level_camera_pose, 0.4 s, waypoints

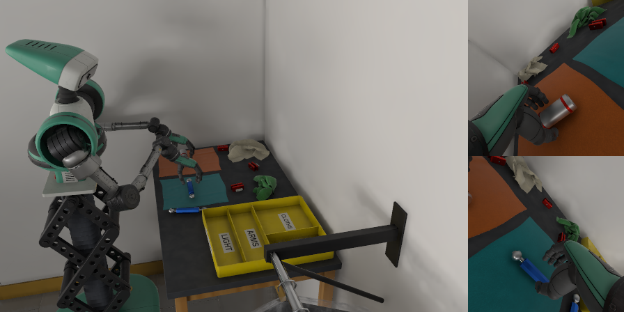R -221 1016 1700, 6 99 -15, 95 -1 31, 45, tips 15 17 125, 21 77 126, 3 77 125, -13 77 121, -27 79 109. L -276 1036 1968, 14 99 3, -98 14 -15, 55, tips 15 -12 124, 21 -81 125, 4 -81 126, -12 -82 122, -28 -83 110. Base. Camera 1069, -1 47 88, 100 3 0
R445754675506599485595499531045t500500500i500500500m500500500r500500500l500500500 L431759742514599503402514485055t500500500i500500500m500500500r500500500l500500500 B500500500

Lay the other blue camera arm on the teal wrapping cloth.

R445749665510599488581499559045t500499500 L431755742513599503402513485055l500501500
